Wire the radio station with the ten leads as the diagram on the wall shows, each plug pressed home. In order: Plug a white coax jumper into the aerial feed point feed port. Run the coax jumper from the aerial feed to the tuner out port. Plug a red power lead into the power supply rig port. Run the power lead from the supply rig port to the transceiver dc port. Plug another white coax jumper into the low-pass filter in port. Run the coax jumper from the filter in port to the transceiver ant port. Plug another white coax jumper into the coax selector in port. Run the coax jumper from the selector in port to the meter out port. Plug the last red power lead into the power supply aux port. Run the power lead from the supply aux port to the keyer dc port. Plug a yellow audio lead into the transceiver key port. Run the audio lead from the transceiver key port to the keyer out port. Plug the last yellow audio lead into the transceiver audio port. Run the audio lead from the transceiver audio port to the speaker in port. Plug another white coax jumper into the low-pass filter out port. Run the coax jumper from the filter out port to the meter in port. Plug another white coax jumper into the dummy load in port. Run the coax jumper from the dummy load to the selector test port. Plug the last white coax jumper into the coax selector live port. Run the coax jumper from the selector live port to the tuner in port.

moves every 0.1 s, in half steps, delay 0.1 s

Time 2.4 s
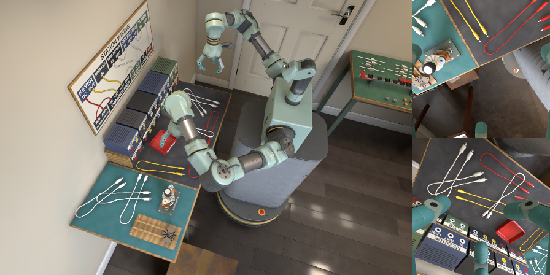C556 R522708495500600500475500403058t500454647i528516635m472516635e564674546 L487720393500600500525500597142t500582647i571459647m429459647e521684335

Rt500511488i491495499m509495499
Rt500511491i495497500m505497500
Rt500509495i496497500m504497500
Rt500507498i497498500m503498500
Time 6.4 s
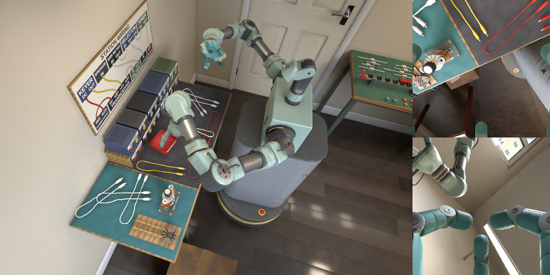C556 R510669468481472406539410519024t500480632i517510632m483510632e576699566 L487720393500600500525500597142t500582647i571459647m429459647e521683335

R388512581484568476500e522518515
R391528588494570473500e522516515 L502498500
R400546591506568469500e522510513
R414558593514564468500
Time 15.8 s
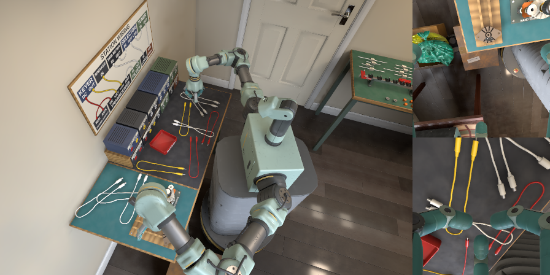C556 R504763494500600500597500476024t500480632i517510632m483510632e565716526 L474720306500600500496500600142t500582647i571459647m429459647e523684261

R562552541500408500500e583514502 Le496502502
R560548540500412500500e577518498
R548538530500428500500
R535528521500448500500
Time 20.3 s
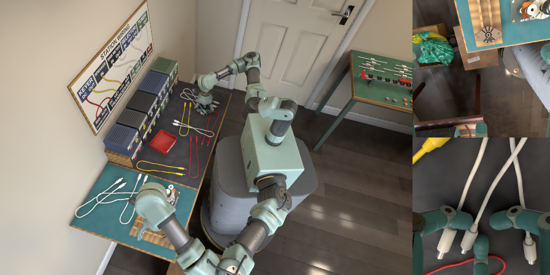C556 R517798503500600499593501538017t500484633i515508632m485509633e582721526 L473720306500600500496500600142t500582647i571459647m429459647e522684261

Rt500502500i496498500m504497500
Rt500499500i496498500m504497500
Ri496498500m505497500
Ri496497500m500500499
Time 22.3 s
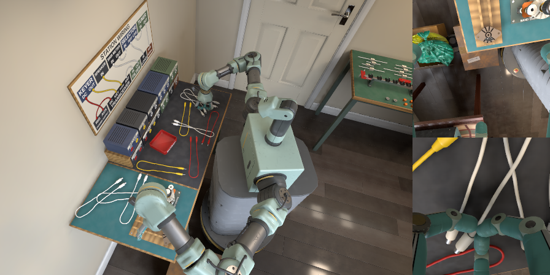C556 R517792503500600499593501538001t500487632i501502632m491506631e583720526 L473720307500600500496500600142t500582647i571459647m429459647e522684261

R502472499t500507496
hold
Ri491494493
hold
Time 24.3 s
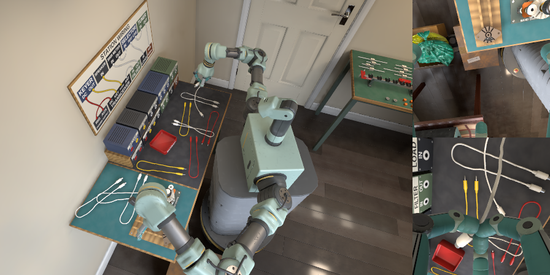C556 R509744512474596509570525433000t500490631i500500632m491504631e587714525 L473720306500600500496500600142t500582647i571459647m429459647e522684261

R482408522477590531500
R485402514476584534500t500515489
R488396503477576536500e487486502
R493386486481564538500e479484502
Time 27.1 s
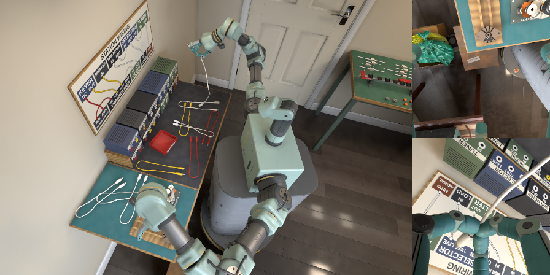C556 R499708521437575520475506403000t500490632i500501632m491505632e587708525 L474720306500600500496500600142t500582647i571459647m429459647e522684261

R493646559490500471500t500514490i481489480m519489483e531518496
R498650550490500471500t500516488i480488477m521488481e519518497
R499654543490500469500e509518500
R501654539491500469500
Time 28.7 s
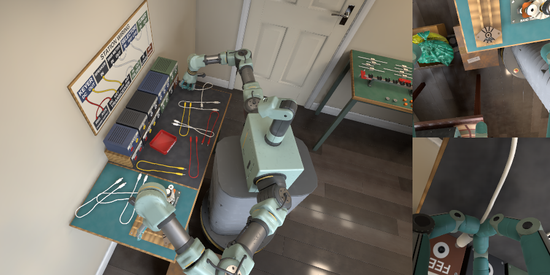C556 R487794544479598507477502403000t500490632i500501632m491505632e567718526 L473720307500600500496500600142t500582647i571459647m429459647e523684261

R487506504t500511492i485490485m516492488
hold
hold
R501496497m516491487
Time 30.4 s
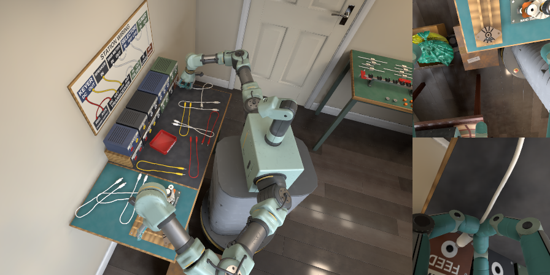C556 R486792547479597507477502403000t500490632i500501632m491505632e565718526 L473720307500600500496500600142t500582647i571459647m429459647e523684261

R499488507
R495492504
R495494503
R494498501502500499500
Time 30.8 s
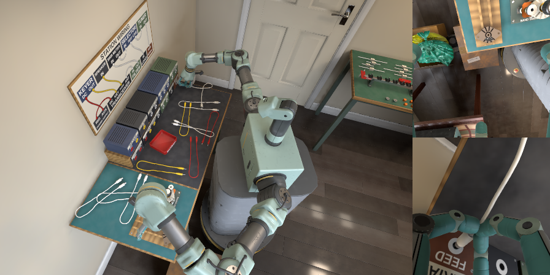C556 R485791549479597507477502403000t500490632i500501632m491505632e564718526 L473720307500600500496500600142t500582647i571459647m429459647e523684261

R493500499
R491502500
R491504500
R491502500
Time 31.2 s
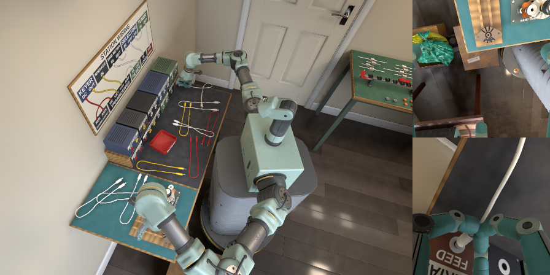C556 R483792549479598507477502403000t500490632i500501632m491505632e562719526 L473720307500600500496500600142t500582647i571459647m429459647e523684261

R493500499
R496498500500500504500
R496496500503502510500t500513491i483489482m518490485
R496496502505502520500t500514489i481488479m519489482
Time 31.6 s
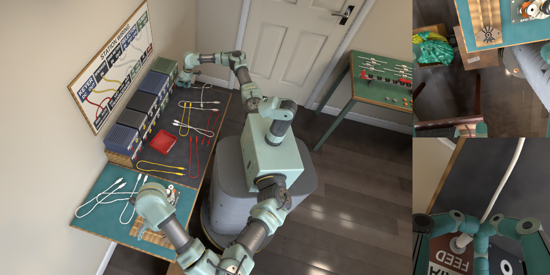C556 R482792550477597508477502403000t500490632i500501632m491505632e562719526 L474720306500600500496500600142t500582647i571459647m429459647e523684261

R497494499508504530500t500516488i480488477m521488481
R497494499510504535500
R497494499510504538500
R495494498508502530500t500514490i482489481m519490484
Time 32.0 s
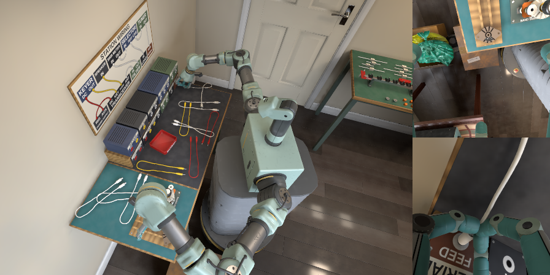C556 R482792550464592513474503403000t500490632i500501632m491505632e570717526 L474720307500600500496500600142t500582647i571459647m429459647e522684261

R493494499506502522500t500511492i485490484m516491487
R488494499t500509494i487492488m513493490
R488494499501500506500t500506496i490494492m509495494
Rt500504498i494496495m506497496
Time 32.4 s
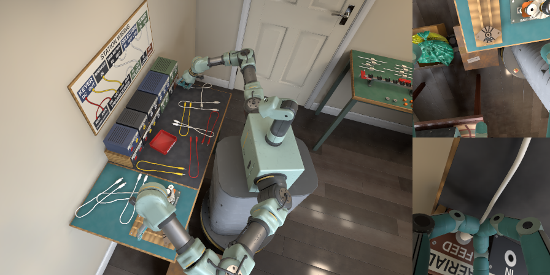C556 R481792550454587516473503404000t500490632i500501633m491505632e573717526 L474720307500600500496500600142t500582647i571459647m429459647e522684261

R491494500t500503498i495497496m505498497
hold
hold
hold
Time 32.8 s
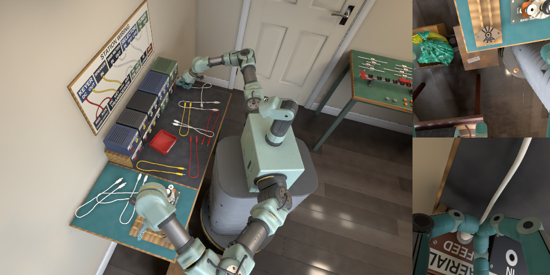C556 R481792550453587516473503404000t500490632i500501633m490505632e573717526 L474720307500600500496500600142t500582647i571459647m429459647e522684261

hold
R492494497
hold
R489494496499498503500
R488494497
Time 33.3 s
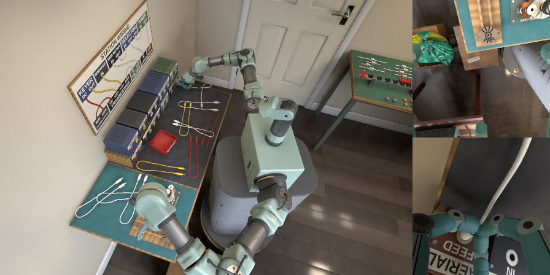C556 R480792550453587516473503404000t500490632i500501633m490505632e573717526 L474720307500600500496500600142t500582647i571459647m429459647e522684261

R486494498
R484494499
R482492500i495496496
R479492502t500503499
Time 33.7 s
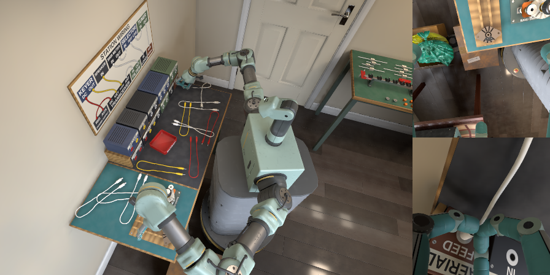C556 R480792550453587515473502404000t500490632i500501632m491505632e572717526 L474720307500600500496500600142t500582647i571459647m429459647e522684261

R477492502
R472492502
R470492503
R470492502
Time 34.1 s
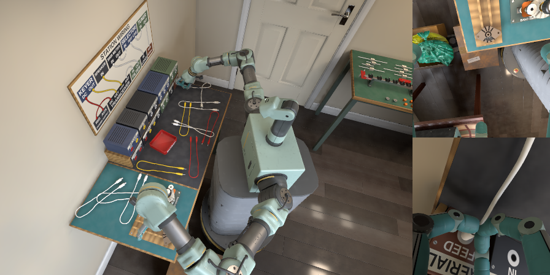C556 R479792551453587515473503404000t500488632i503502633m493506632e571717526 L474720306500600500496500600142t500582647i571459647m429459647e522684261

R468494502t500506498i491494495m504495497
R469494504
R500500500500500500500t500508496i488494493m504495496
Rt500508495i487493492m505494495
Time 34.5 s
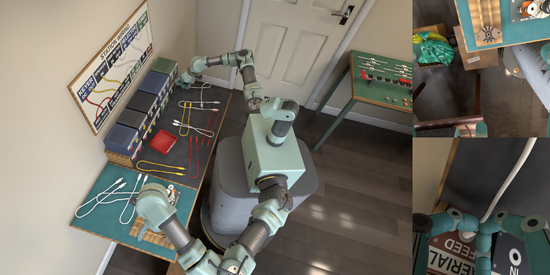C556 R479792551454587516473503404002t500488633i505502633m494506631e570717526 L474720306500600500496500600142t500582647i571459647m429459647e522684261

hold
Rt500509494i486493491m506494494
Ri485493490m507493494
hold
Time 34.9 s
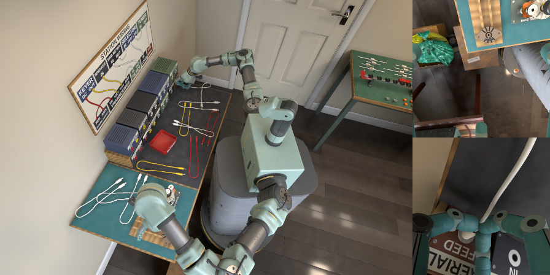C556 R479792551454587516473503404001t500488633i505502633m494506631e571717526 L473720306500600500496500600142t500582647i571459647m429459647e522684261

Rt500510493i485492489m508493493
R497498499t500506495i491496493m504496495
R501498497t500498498i503503498m495500499
R504498498498500501500t500493500i512508500m490504501
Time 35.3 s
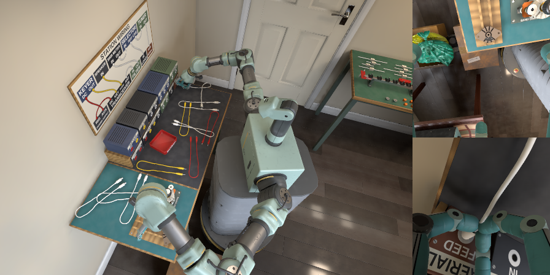C556 R479792551454587516473503404002t500487633i505502632m493506631e571717526 L473720306500600500496500600142t500582647i571459647m429459647e522684261

R505496497t500492500i514509500m490504502
R510488497t500493501i514507501m491504503
R513480496t500497500i506503500
R522466491497498495500i501500500m498501500
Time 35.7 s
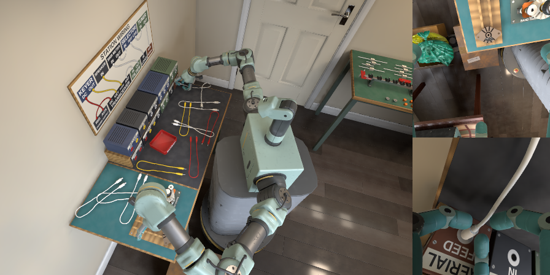C556 R480791550454587515473502404026t500479633i519511632m482510633e572716526 L473720306500600500496500600142t500582647i571459647m429459647e523684261

R534454488497498488500t500501500
R548440481495496476500m500499500
R558434474496490469500
R559442462501470466500
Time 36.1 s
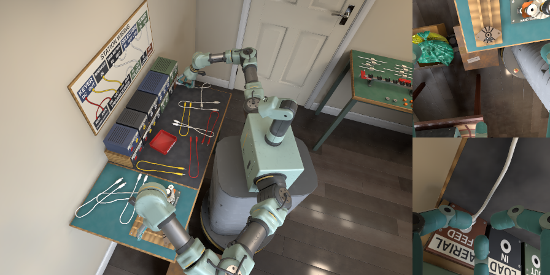C556 R487783548463592512476503403024t500480633i518510632m482510633e577714526 L474720307500600500496500600142t500582647i571459647m429459647e523684261

R556456450507448468500
R551472440513426471500
R547482432516412474500
R544486432515406477500e515500499
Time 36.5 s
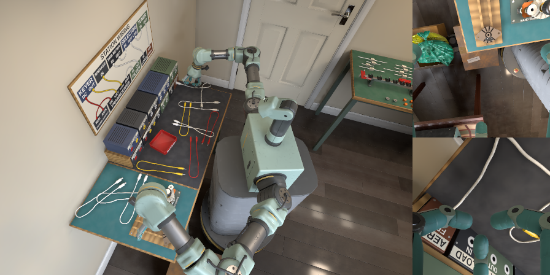C556 R497777537478597507521511403024t500480633i518510632m482510633e580712526 L473720307500600500496500600142t500582647i571459647m429459647e523684261

R544488432514404478500e511502499
R544488430510404480500e511502499
R544488430510402480500e506498499
R544486430506402481500e504502500
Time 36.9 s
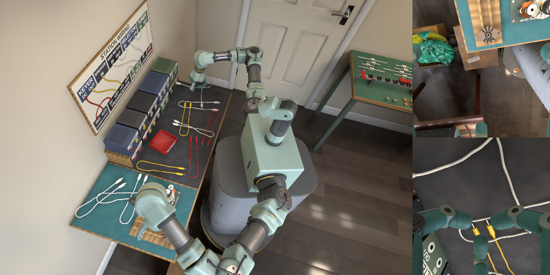C556 R504776527486599504566512426024t500480633i518510632m482510633e582712526 L473720307500600500496500600142t500582647i571459647m429459647e523684261

R544486430505402482500
R542488431502402481500
R542490435500406482500
R534490446499422485500
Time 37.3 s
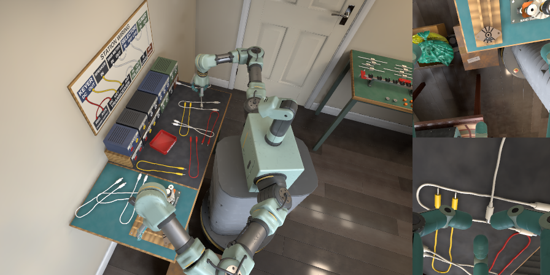C556 R511774515496600501597504475024t500480633i518510632m482510633e583712526 L474720307500600500496500600142t500582647i571459647m429459647e522684261

R526490458497442490500
R516494474497466495500
hold
hold
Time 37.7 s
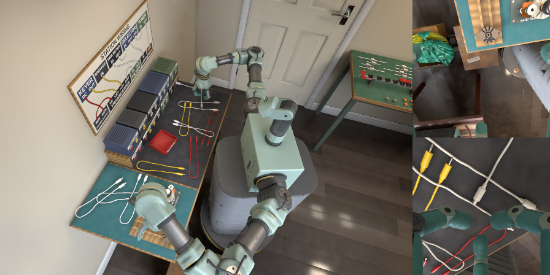C556 R515773509500600499600500502024t500480633i518510632m482510633e583712526 L473720306500600500496500600142t500582647i571459647m429459647e522684261

hold
hold
R502508499t500497500i502502501m498502500
R502524499503500501500
R503548501
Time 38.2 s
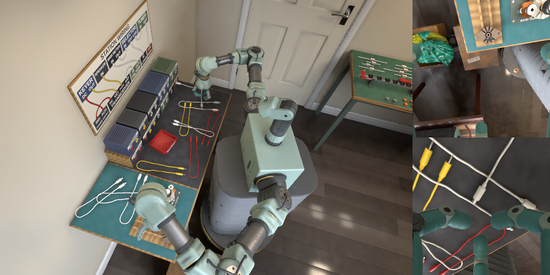C556 R515776510500600500600500502028t500477633i519511633m481511633e583712526 L473720306500600500496500600142t500582647i571459647m429459647e522684261

R504570500i501500500
R504580500
R503580501
R503566501
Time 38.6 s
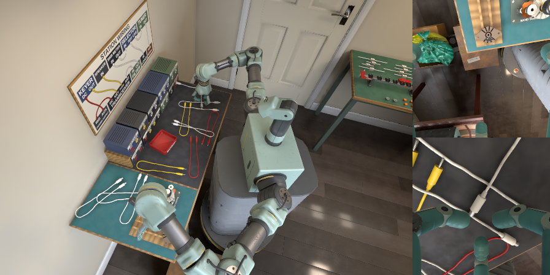C556 R515788510501600500600499502029t500477633i520511633m480512633e581713526 L473720306500600500496500600142t500582647i571459647m429459647e522684261

R502550499e488514503
R502536499
R502528499
R502520499
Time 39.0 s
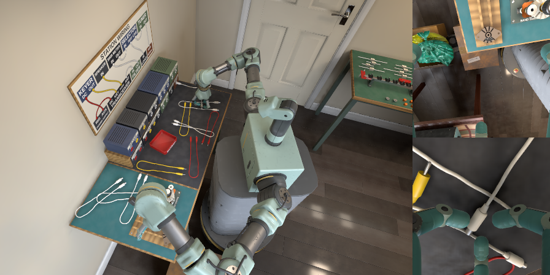C556 R515797510500600500600500502029t500477633i520511633m480512633e580715526 L473720307500600500496500600142t500582647i571459647m429459647e522684261

R502514499
hold
hold
hold
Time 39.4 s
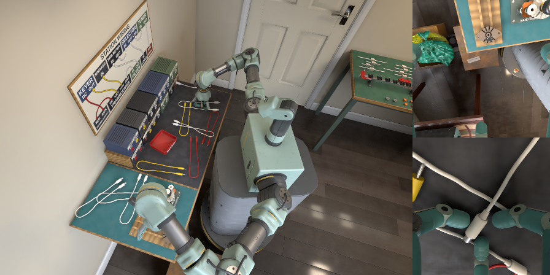C556 R515798510500600500600500502029t500477633i520511633m480512633e579715526 L474720306500600500496500600142t500582647i571459647m429459647e522684261

Rt500505500i496498500m504498500
Rm504497500
Rt500505500i495498500m504497500
Rt500504500i495497500m504497500
Rm504497500
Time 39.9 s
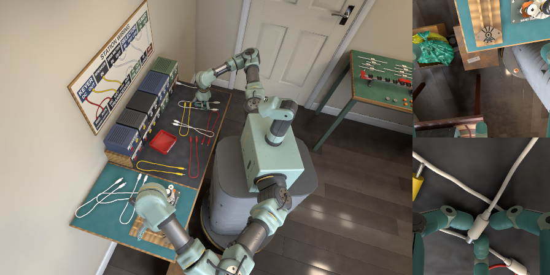C556 R515798510500600500600500502020t500483633i515509633m484509633e579715526 L474720306500600500496500600142t500582647i571459647m429459647e522684261

Rt500499499i499499499m501499499
Rt500503497i494497496m506497496
Rt500507496i490494494m510494494
Rt500509496i489493493m512493493
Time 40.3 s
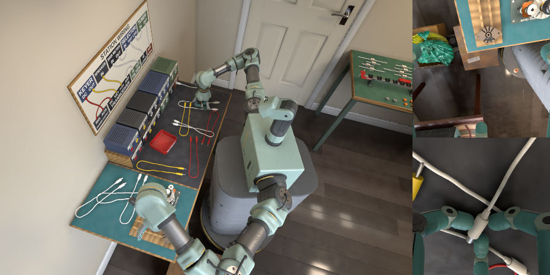C556 R515798510500600500600500502015t500483632i511508631m487509631e579715526 L473720306500600500496500600142t500582647i571459647m429459647e522684261

R503494496t500507496i493495495m508494495
R502492490498500501500t500508496i494495496m508494495
R502490472i495496496m507494495
R502490450t500506497i496496498m505495497
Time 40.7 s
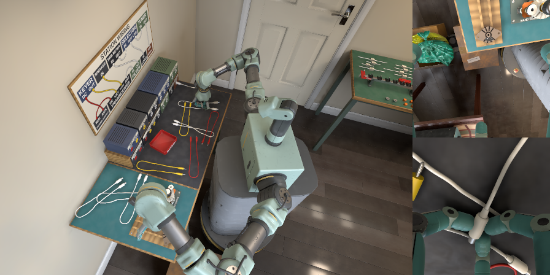C556 R515798509500600500600500502012t500483632i509507630m489509631e579715526 L473720307500600500496500600142t500582647i571459647m429459647e522684261

R502492430
R501496420t500507496
R501498420i496496497m506494496
R501500428
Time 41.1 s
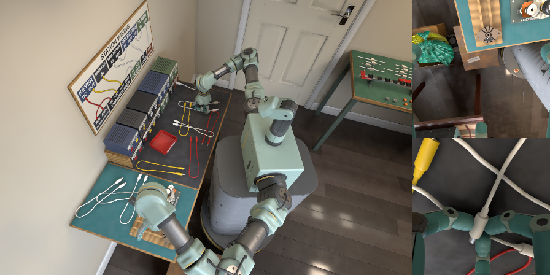C556 R515797496500600500600500502012t500483633i509507631m489509631e575716526 L473720306500600500496500600142t500582647i571459647m429459647e522684261

R501500448
R501504470
hold
hold
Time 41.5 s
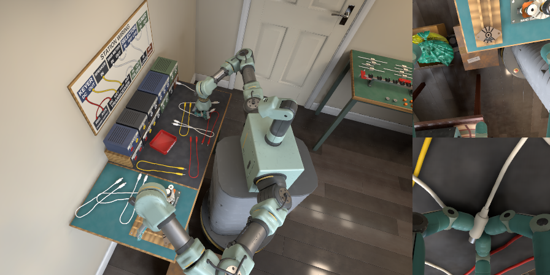C556 R515797490500600500600500502012t500484632i509507631m489509631e571717526 L473720306500600500496500600142t500582647i571459647m429459647e522684261

Rt500508496i495495496m507493495
R503502496t500509496i494494495m508492494
Rt500509495i493494494m509492493
Ri493494495
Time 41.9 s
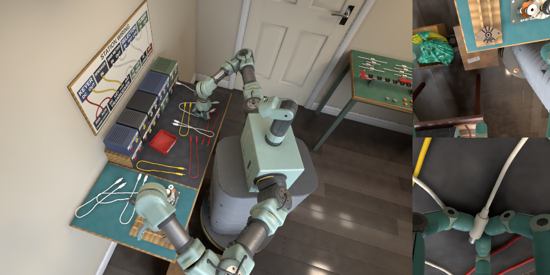C556 R515798490500600500600500502011t500484632i509507630m489509631e571717526 L474720306500600500496500600142t500582647i571459647m429459647e522684261

hold
R502498499500500500500
hold
hold
R502498499
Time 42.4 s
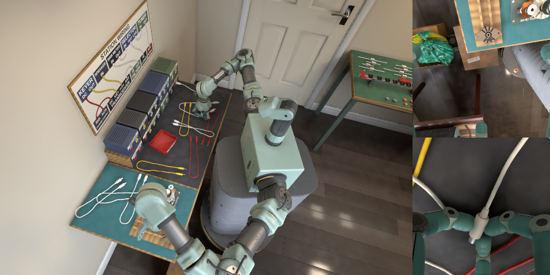C556 R515797490500600500600500502011t500484632i508507630m489509631e571717526 L473720306500600500496500600142t500582647i571459647m429459647e522684261

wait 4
R504500498i494494495m508492494
R504502498t500506497i498497497m504495496
Rt500500499i505500501m498498500
Rt500497500i509503502m494501501
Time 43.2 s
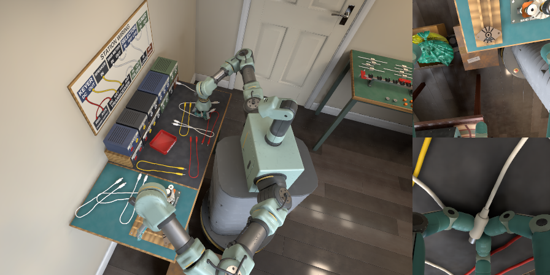C556 R515798490499600500600501502013t500483632i509507630m489510631e571717526 L474720306500600500496500600142t500582647i571459647m429459647e522684261

R504498498t500496501i509503503m494500502
R501494497i509503502m494500501
R502480499t500497502i507502502m496500501
R502464499t500497501m499500500
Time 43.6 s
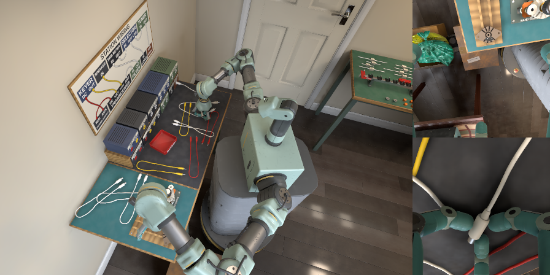C556 R515797490500600500600500502023t500480632i517510632m483510632e571717526 L473720306500600500496500600142t500582647i571459647m429459647e522684261

R503440505t500499500i500500501
R503422510t500501500i498500500
R502410517
R501406520502498499500t500501500
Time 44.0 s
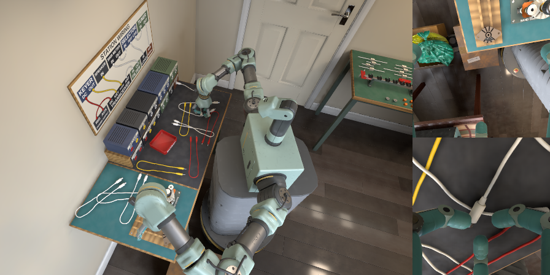C556 R515785491499600500600501502025t500480633i518511633m482510633e575715526 L474720306500600500496500600142t500582647i571459647m429459647e523684261

R501420520
R500440513
R502466508
hold
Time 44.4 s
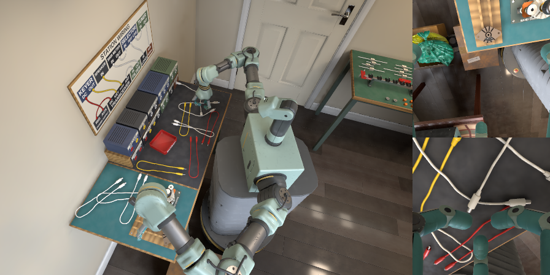C556 R515775494500600500600500503025t500480633i518510633m482510633e577713526 L473720306500600500496500600142t500582647i571459647m429459647e522684261

hold
R502496499
hold
hold
R500498500500510500500
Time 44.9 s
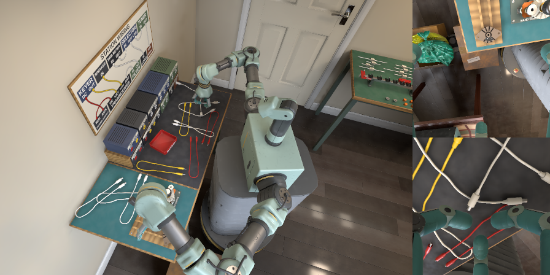C556 R515774494500600500600500503025t500480633i518510633m482510633e577713526 L473720306500600500496500600142t500582647i571459647m429459647e522684261

R498498501500524500500
R496496502500546500500
R493496504500566500500
R491496504500580500500
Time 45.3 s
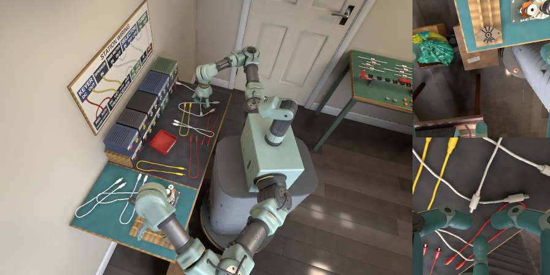C556 R514774495500600500597500474025t500480633i518511633m482510633e577713526 L473720306500600500496500600142t500582647i571459647m429459647e522684261

R489496505500588500500e487504502
R489496505501590502500e489506501
R489496505501592502500e487506500
R491496504500590500500
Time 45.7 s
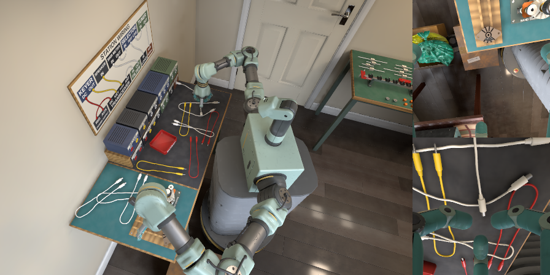C556 R512774496500600500575500434025t500480633i518511633m482510633e575713526 L473720306500600500496500600142t500582647i571459647m429459647e523684261

R491496504500584500500
R493496504500566500500
R495496503500548500500
R498496501500528500500
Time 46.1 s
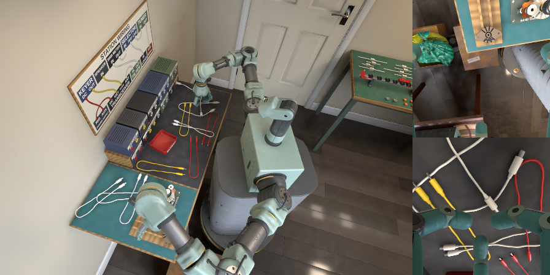C556 R510773497500600500539500408025t500480633i518511633m482510633e574713526 L473720306500600500496500600142t500582647i571459647m429459647e522684261

hold
hold
hold
hold
R503510496
